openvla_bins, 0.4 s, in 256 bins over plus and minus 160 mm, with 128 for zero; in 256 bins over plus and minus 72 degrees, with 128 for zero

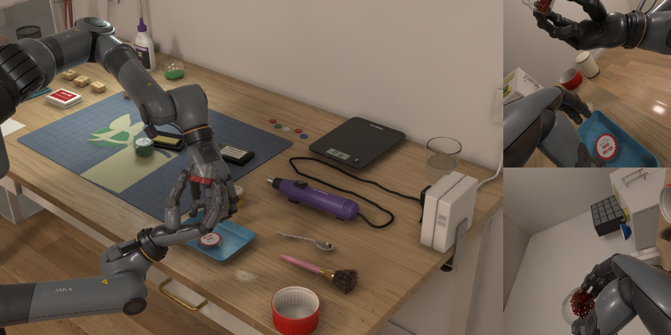R -90 29 1270, 27 -96 -8, 95 27 -12, 42, tips 15 16 124, 26 75 125, 6 73 125, -14 43 56. L -94 84 1480, -3 86 50, -54 -43 72, 63, tips 17 -7 124, 27 -86 125, 6 -87 125, -16 -86 121. Camera 1710, -3 -85 -53

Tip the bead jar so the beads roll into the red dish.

128 128 128 128 128 128 71 128 128 128 128 128 128 128 128 128 128 128 128 128 121 124 128 128 128 166 128 128 128 128 128 128 128 128 128 128 128 128
